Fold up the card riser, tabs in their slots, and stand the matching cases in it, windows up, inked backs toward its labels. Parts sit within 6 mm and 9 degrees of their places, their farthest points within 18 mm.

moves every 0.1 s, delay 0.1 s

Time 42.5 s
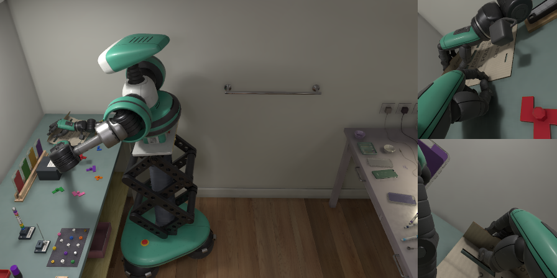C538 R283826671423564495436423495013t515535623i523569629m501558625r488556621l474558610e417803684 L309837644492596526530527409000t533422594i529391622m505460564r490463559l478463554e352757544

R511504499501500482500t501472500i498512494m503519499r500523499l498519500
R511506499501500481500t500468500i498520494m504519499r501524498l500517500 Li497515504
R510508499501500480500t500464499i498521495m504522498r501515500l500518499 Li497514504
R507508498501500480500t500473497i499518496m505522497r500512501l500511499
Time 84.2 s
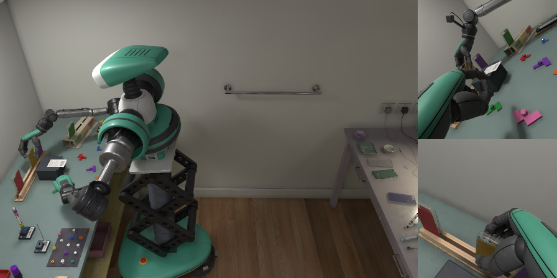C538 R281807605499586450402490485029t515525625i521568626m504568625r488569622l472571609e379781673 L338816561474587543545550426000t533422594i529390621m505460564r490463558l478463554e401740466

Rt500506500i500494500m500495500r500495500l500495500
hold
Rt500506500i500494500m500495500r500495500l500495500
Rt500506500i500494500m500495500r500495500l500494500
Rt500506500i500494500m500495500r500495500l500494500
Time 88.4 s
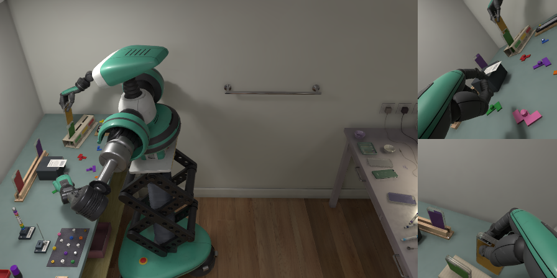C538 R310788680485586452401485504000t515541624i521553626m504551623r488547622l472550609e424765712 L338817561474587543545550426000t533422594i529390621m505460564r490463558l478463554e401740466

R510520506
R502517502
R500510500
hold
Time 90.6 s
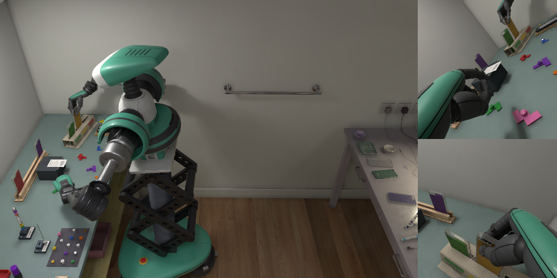C538 R316798684491585448400490501000t515541624i521553626m504551623r488547622l472550609e428768709 L338816561474587543545550426000t533422594i529390621m505460564r490463558l478463554e401740466

R500506500
R499510500
R499513500
R499514501
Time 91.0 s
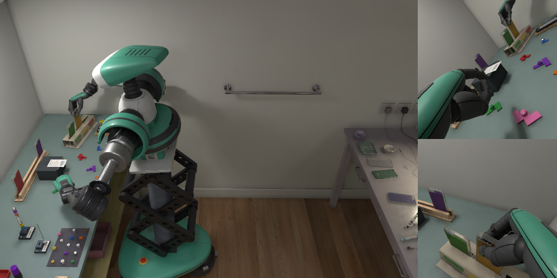C538 R316802684491585448400490501000t515541624i521553626m504551623r488547622l472550609e428769709 L338816561474587543545550426000t533422594i529390621m505460564r490463558l478463554e401740466

R500514501
R500512500t500517494i499486495l501499500
R500509500
R499505500
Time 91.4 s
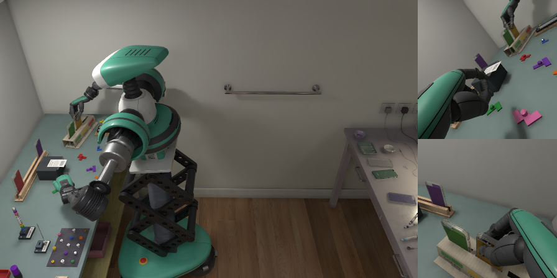C538 R316808684491585448400490501000t515540625i522552626m504551623r488547622l472550609e428771707 L338816561474587543545550426000t533422594i529390621m505460564r490463558l478463554e401740466

R499502500
Rt500519493i497489496r500499499
hold
hold
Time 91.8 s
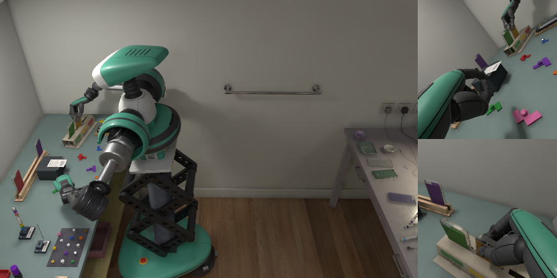C538 R316809684491585448400490501000t515540625i521552626m504551623r488548622l473550609e428772707 L338816561474587543545550426000t533422594i529390621m505460564r490463558l478463554e401740466

hold
R500498500500500499500
R499498500499500497500
R497498501499500496500
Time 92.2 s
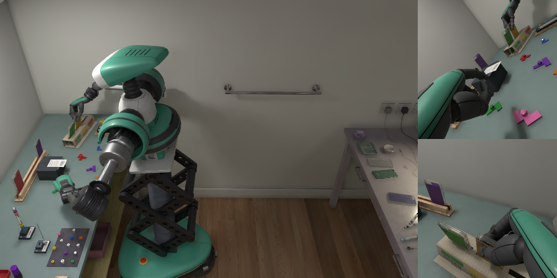C538 R316808684492585448400491501000t515540625i520552626m504551623r488548621l473550609e428772707 L338816561474587543545550426000t533422594i529390621m505460564r490463558l478463554e401740466

R497499501499500495500
R497500501499500496500t502518493i500488495l499500500
R498501500500499497500
R499501500500500498500
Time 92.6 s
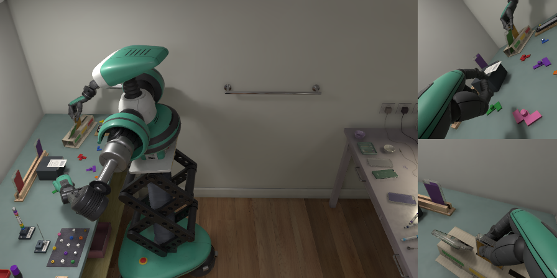C538 R315808684497584446400498501000t515539625i521551626m504551623r488548621l472550609e424770708 L338816561474587543545550426000t533422594i529390621m505460564r490463558l478463554e401740466

Ri498491497r500499500
R500501500
hold
hold
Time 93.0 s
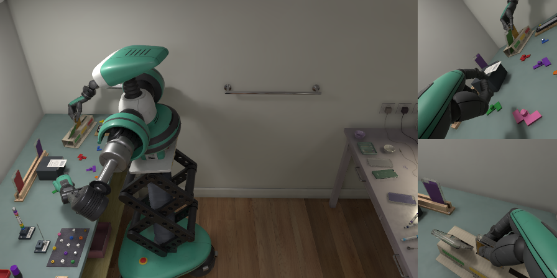C538 R314809685498584446400499501000t515539625i520551626m504551623r488548622l472550610e423770708 L338816561474587543545550426000t533422594i529390621m505460564r490463558l478463554e401740466

hold
R500499500500500499500
R500498500499500498500
R498499500499500496500
R497499500499500493500
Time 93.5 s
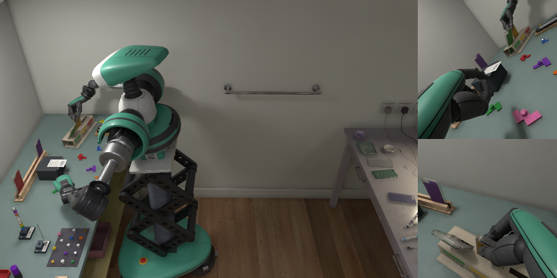C538 R314808684500584446400501501000t515539625i520551626m504551623r488548622l472550610e423770708 L338816561473587543545550426000t533422594i529390621m505460564r490463558l478463554e401740466

R497499501499500491500
R496499501499500492500
R497501501499500495500
R499502500
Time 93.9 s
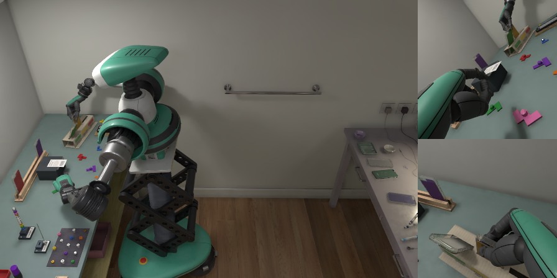C538 R313808685510582444401513501000t515539625i520551626m504551623r488548622l472550610e417768709 L338816561474587543545550426000t533422594i529390621m505460564r490463558l478463554e401740466

R501502500
hold
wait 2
Rt501510497i500495498
Rt499500500i500501500r500500501
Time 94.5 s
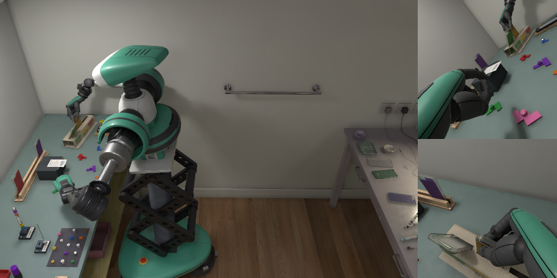C538 R313809685510582444401513501000t515539625i520551626m504551623r488548622l472550610e416769709 L338816561474587543545550426000t533422594i529390621m505460564r490463558l478463554e401740466

Rt500499500m500501500r500501500l500501500
Rt500499499i500502500m500502500r500502500l500502500
Rt500499499i500504501m500503500r500503499l500503500
Rt500499499i500509502m500504500r500504500l500504500
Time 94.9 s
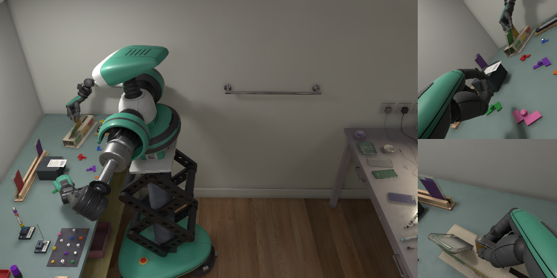C538 R313809685510582444401513501000t514536625i520550625m504552623r488549622l472551609e416769709 L338816561474587543545550426000t533422594i529390621m505460564r490463558l478463554e401740466

Rt501494499i500515500m500510501r500513500l500509500
Rt501489500i500517499m500514502r500517501l500517500
Ri500514499m500514502r500512500
Rt500494500i501507499m500508501r500509500l500510500
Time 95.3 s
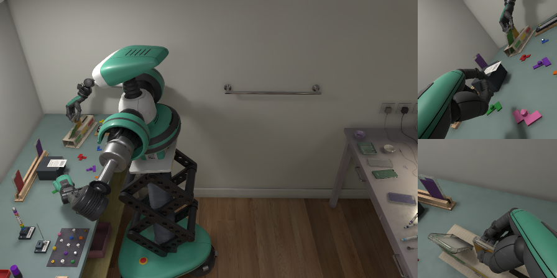C538 R313809685510582444401513501017t515530624i520562626m504562624r487561622l472562610e416769709 L338816561474587543545550426000t533422594i529390621m505460564r490463558l478463554e401740466

Ri501502500m500502501
hold
hold
hold
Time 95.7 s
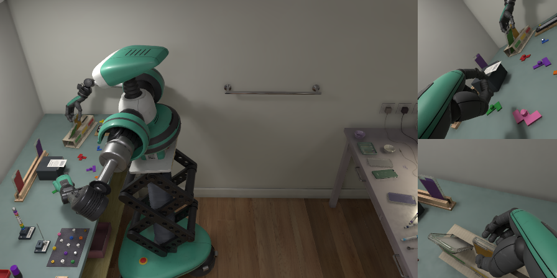C538 R313809685510582444401513501030t515524624i521569626m504569625r487570622l472572610e416769709 L338816561474587543545550426000t533422594i529390621m505460564r490463558l478463554e401740466

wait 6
R500496500
R499490500
R499480499
R498469498
R499466493502500502500
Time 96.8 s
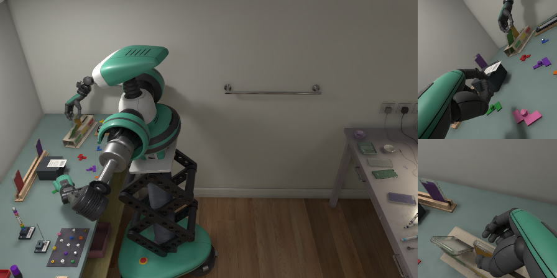C538 R313805685510582444401513501030t515524624i521569626m504569625r487570622l472572610e416767710 L338816561474587543545550426000t533422594i529390621m505460564r490463558l478463554e401740466

R502471485505500507500
R507483480509501511500
R510496479511501513500
R511504480512501514500
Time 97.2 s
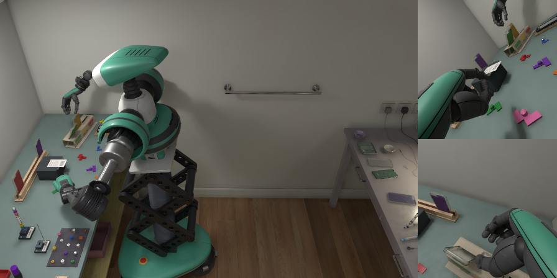C538 R313793680502587451400504503030t515524624i521569626m504569625r487570622l472572610e420763712 L338817561474587543545550426000t533422594i529390621m505460564r490463558l478463554e401740466

R511507480512501515500
R511507480511501515500
R512507480511501515500
R512507481512501515500
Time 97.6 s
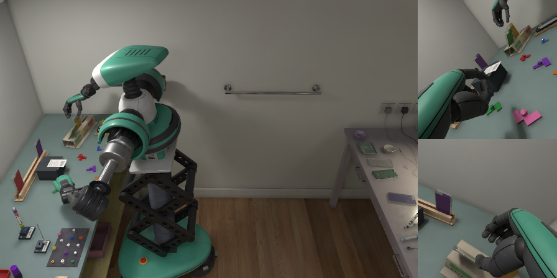C538 R317796671482593467402482503030t515524624i521569626m504569625r487570622l472572610e431766711 L338816561474587543545550426000t533422594i529390621m505460564r490463558l478463554e401740466

R512508481512501515500
R510507483511501513500
R507505488508500510500
R503503493505500506500
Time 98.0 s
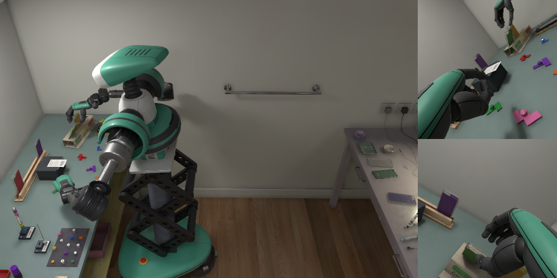C538 R322798664461591483408461499030t515524624i521569626m504569625r487570622l472572610e441775702 L338816561474587543545550426000t533422594i529390621m505460564r490463558l478463554e401740466

hold
R500500500
hold
hold
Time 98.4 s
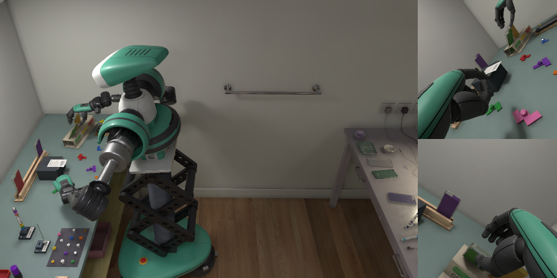C538 R322799662456589487410456497030t515524624i521569626m504569625r487570622l472572610e444778699 L338816561474587543545550426000t533422594i529390621m505460564r490463558l478463554e401740466

R498504501
R495510501
R490518501
R488523501
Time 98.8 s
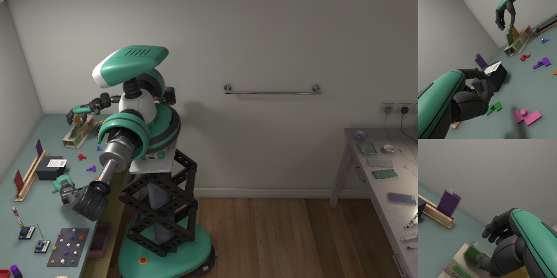C538 R321802662457589487410456497030t515524624i521569626m504569625r487570622l472572610e443779698 L338816561473587543545550426000t533422594i529390621m505460564r490463558l478463554e401740466

R489522501
R492517501
R495511501
R497506501500501501500
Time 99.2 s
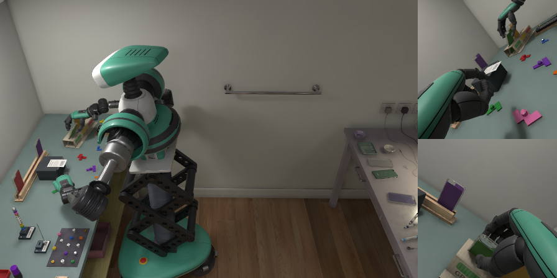C538 R316811663457589487410456497030t515524624i521569626m504569625r487570622l472572610e440782696 L338816561474587543545550426000t533422594i529390621m505460564r490463558l478463554e401740466

R499503500
R500501500500500500500
hold
hold
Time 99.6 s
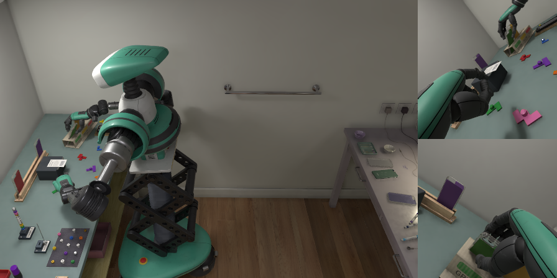C538 R316812663456589487410456498030t515524624i521569626m504569625r487570622l472572610e439783695 L338816561474587543545550426000t533422594i529390621m505460564r490463558l478463554e401740466

Rt500504500i500497500m500497500r500496500l500497500
Rt500506500i500495500m500495500r500494500l500495500
Ri500494500m500495500r500494500l500494500
Rt500505500i500494500m500494500r500494499l500494500
Rt500504500i500494500m500494500r500494499l500494500
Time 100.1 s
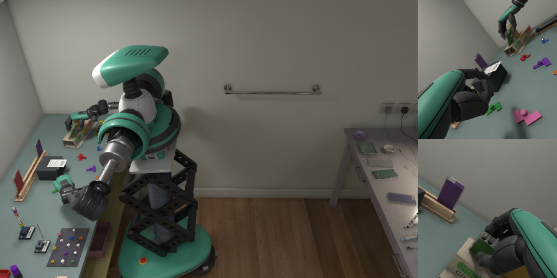C538 R316812663456589487410456498020t515529624i521565626m504564626r487565622l472567610e439783695 L338816561474587543545550426000t533422594i529390621m505460564r490463558l478463554e401740466

Rt500504500i500494500m500494500r500494500l500494500
Rt500504500i500494500m500494500r500495500l500494500
Rt500504500i500494500m500494500r500495500l500493500
Rt500505500i500494500m500494500r500495500l500493499
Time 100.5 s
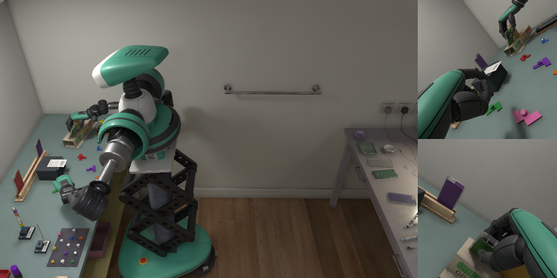C538 R316812663456589487410456498008t515534624i521557626m504557626r487558622l472559610e439783695 L338816561474587543545550426000t533422594i529390621m505460564r490463558l478463554e401740466

Rt500505500i500495500r500495500
Rt500505500m500497499
Rt500504498i500496498r500494500l500496500
Rt501510496i499492497m500498499
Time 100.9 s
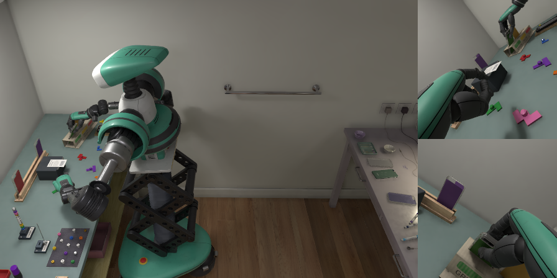C538 R316812663456589487410456498000t515538625i521553626m504551626r487552622l472553609e439783695 L338816561474587543545550426000t533422594i529390621m505460564r490463558l478463554e401740466

Rt501516493i499490495m500497498
Rt501517494i499490496m500497498l501499500
Ri499489496m500497498
hold
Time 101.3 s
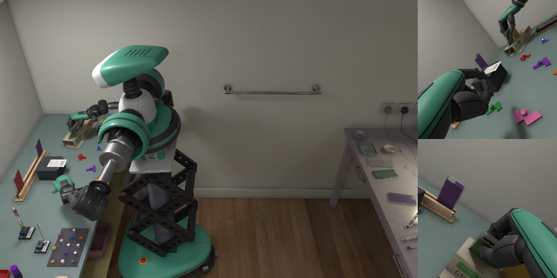C538 R316812663456589487410456498000t516539624i521552626m504549624r487547622l472550609e439783695 L338816561474587543545550426000t533422594i529390621m505460564r490463558l478463554e401740466

Rl501498499
R500499500
R500498500500500498500
R499497500499500497500
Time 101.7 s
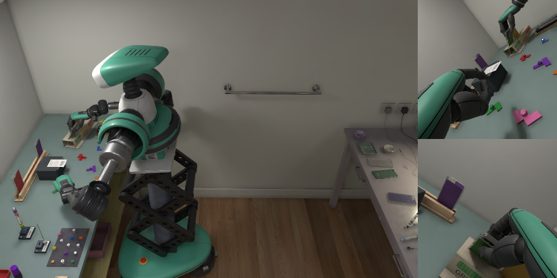C538 R316812663456589487410456498000t516539624i522552626m504549624r487547622l472550609e439783695 L338816561474587543545550426000t533422594i529390621m505460564r490463558l478463554e401740466

R497496500498500494500
R495495501498500490500
R493495502498500487500
R491496502498500486500
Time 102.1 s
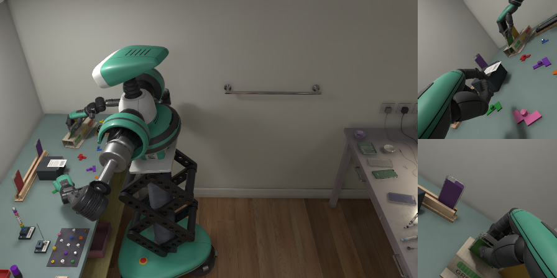C538 R315810663465592485407464499000t516539624i522552626m504549624r487547622l472549609e434781699 L338816561473587543545550426000t533422594i529390621m505460564r490463558l478463554e401740466

R491496502497500486500
R491497502497500486500
R492498501498500487500
R493499501498500489500
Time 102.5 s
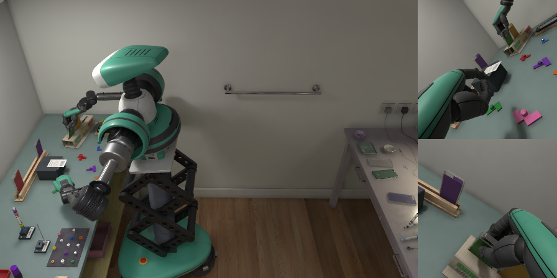C538 R312810664485597482401485500000t516539624i522552626m504549624r487547622l472549609e422777703 L338816561473587543545550426000t533422594i529390621m505460564r490463558l478463554e401740466

R495500501498500492500
R497500500499500495500
R499500500
R500501500
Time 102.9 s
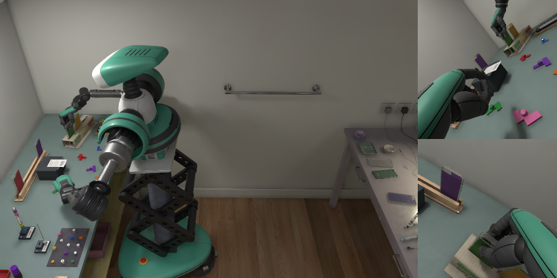C538 R310810664498598479400497500000t516539624i522552626m504549624r487547622l472549609e415776703 L338817561474587543545550426000t533422594i529390621m505460564r490463558l478463554e401740466

hold
hold
Rm501498499l499500500
hold
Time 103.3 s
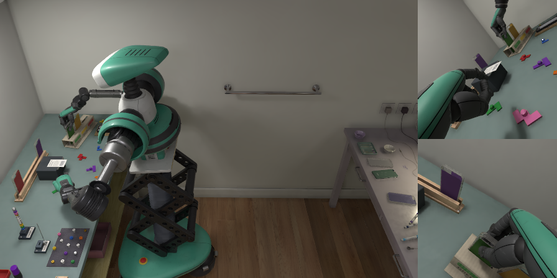C538 R310810664498598479400498500000t516539624i522552626m504549624r487547622l472549609e414777703 L338816561474587543545550426000t533422594i529390621m505460564r490463558l478463554e401740466

Rt500512496i499491497m500498500
Rt500504499i500497499m500499500l501500500
R500500500t500499500i500501500m499500500r500501500
Ri500504501m500502500r500502500l501501500
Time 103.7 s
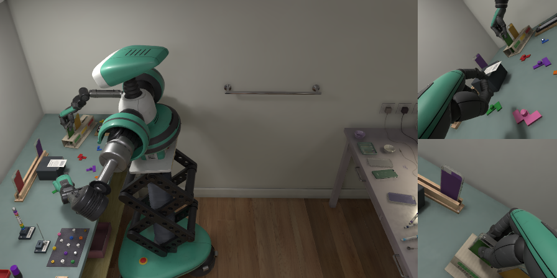C538 R310810664498598479400498500000t516538625i522551626m504549625r487547622l472550609e414777703 L338816561473587543545550426000t533422594i529390621m505460564r490463558l478463554e401740466

Rt500500499m500503499r500503500l500502500
Rt500499499i500508501m500503499r500503500l500503500
Rt500495500i500508500m500507500r500507500l498507500
Rt499489500i500512499m500513501r500512500l499516500
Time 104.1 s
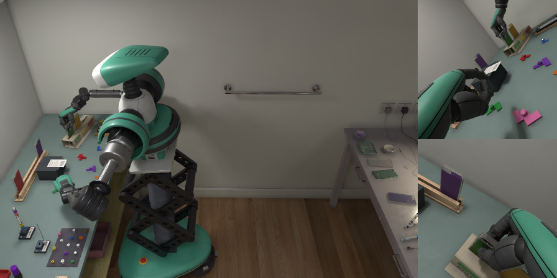C538 R310810664498598479400498500002t516536624i521554627m504553624r487550622l472552609e414777703 L338816561474587543545550426000t533422594i529390621m505460564r490463558l478463554e401740466

Rt499489500i500508498m500514501r500516501l500514500
Rt500494500i500509499m500510501r500511500l501510500
Rt500498500r500507500l501506500
hold
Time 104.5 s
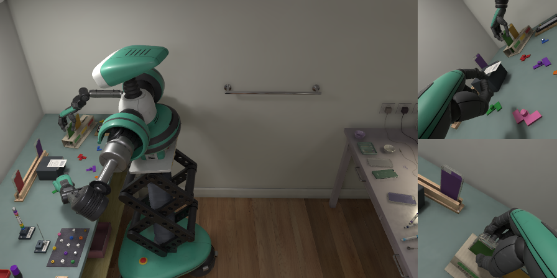C538 R310810664498598479400498500026t515525624i521566625m504567625r487566622l472568609e414777703 L338816561474587543545550426000t533422594i529390621m505460564r490463558l478463554e401740466

Rr500502500
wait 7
R500499500
R500494500
R501486500
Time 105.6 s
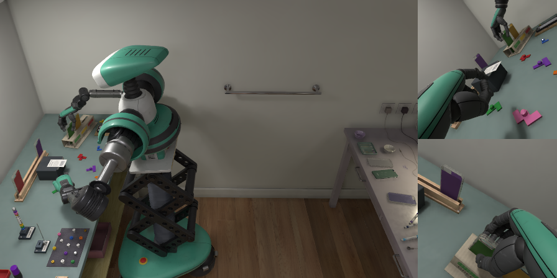C538 R310810664498598479400498500028t515525624i521568625m504568625r487569622l473571609e414777703 L338816561474587543545550426000t533422594i529390621m505460564r490463558l478463554e401740466

R501476500
R500467499
R498462492
R496463481499499500500
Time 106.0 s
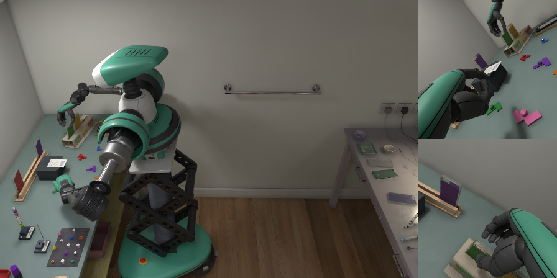C538 R310801664498598479400497500028t515525624i521568625m504568625r487569622l473571609e413774704 L338816561473587543545550426000t533422594i529390621m505460564r490463558l478463554e401740466

R493477467498498500500
R491492455498497500500
R489499449498497500500
R489499448498497501500
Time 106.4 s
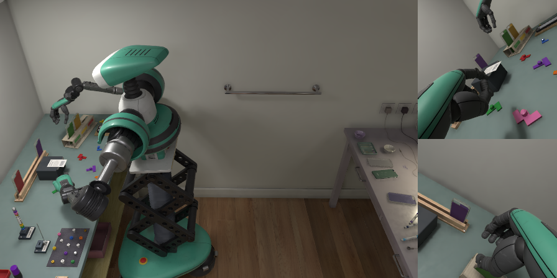C538 R307790651498597478400498497028t515525624i521568625m504568625r487569622l473571609e402775700 L338816561473587542545550426000t533422594i529390621m505460564r490463558l478463554e401740466

R489500449498497501500
R489500450498497501500
R490499449498497500500
R490499449498497500500
